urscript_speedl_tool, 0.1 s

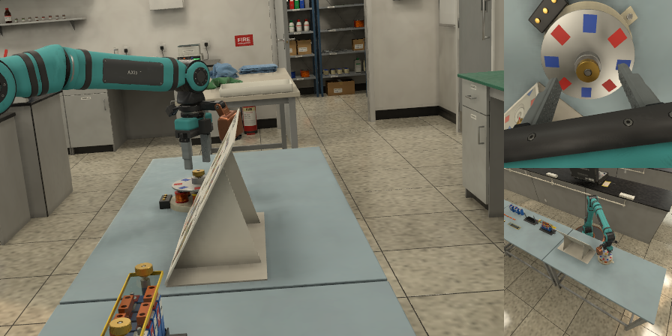R -172 373 1695, 0 100 0, 48 0 88, 75. Base. Camera 488, -2 23 97, 100 8 0

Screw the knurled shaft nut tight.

speedl(in_tool([0.001, 0.000, -0.180, 0.00, 0.00, 0.00]), a=5)
rq_move(54)
set_base([0.000, 0.000, 0.00])
